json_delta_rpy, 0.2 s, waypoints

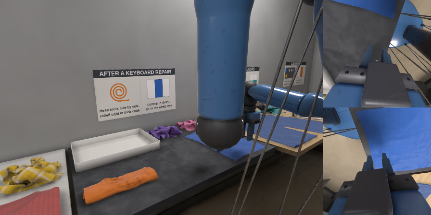R 300 -228 80, 0 0 -100, 100 -1 0, 29. L 301 -28 81, 0 0 -100, -100 0 0, 29. Base. Camera -160 495 388, 85 -49 -20, -51 -86 -4

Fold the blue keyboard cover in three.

{"right": {"position": {"x": -0.6, "y": 1.6, "z": 0.7}, "rotation": {"roll": -0.1, "pitch": 0.0, "yaw": 0.0}}, "left": {"position": {"x": -1.0, "y": 1.3, "z": 0.8}}, "base": {"forward": 14.5, "left": -49.7, "turn_left": -0.1}}
